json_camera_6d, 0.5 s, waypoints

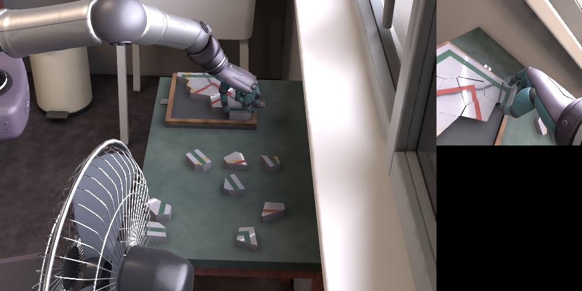R 54 -93 1797, 1 80 59, 100 0 -1, 32, tips 15 15 124, 15 79 125, 7 45 63, -10 42 56, -22 41 51. Base. Camera 1052, 1 -80 -60
{"arm": {"position": [0.054, -0.093, 1.797], "rotation": [0.007, -0.593, 0.805, 1.000, -0.001, -0.009], "gripper": 0.032, "thumb": [0.015, 0.015, 0.124], "index": [0.015, 0.079, 0.125], "middle": [0.007, 0.045, 0.063], "ring": [-0.010, 0.042, 0.056], "little": [-0.022, 0.041, 0.051]}, "base": [0.000, 0.000, 0.000]}

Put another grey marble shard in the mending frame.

{"arm": {"position": [0.055, -0.088, 1.801], "rotation": [0.007, -0.594, 0.805, 1.000, 0.000, -0.009], "gripper": 0.017, "thumb": [0.016, 0.033, 0.121], "index": [0.017, 0.061, 0.122], "middle": [0.007, 0.045, 0.063], "ring": [-0.010, 0.042, 0.056], "little": [-0.021, 0.041, 0.051]}, "base": [0.000, 0.000, 0.000]}
